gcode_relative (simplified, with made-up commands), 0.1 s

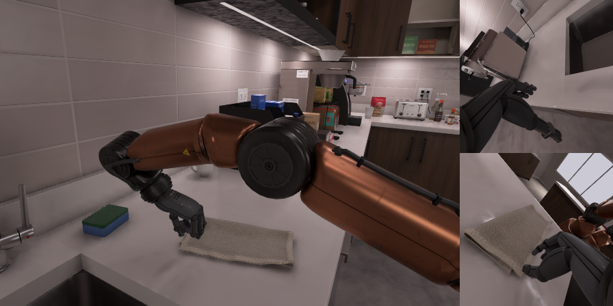R 348 -569 43, -9 -16 -98, -88 47 1, 14, tips 13 21 104, 13 57 105, 6 37 62, -8 34 55. L 537 51 121, 0 0 -100, -100 0 0, 81, tips 13 10 103, 18 -89 104, 3 -89 105, -11 -90 102. Camera 417 -61 372, -28 -92 -28, -96 28 3

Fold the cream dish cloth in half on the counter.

T1 G91 G1 X0.2 Y0.1 Z-4.5
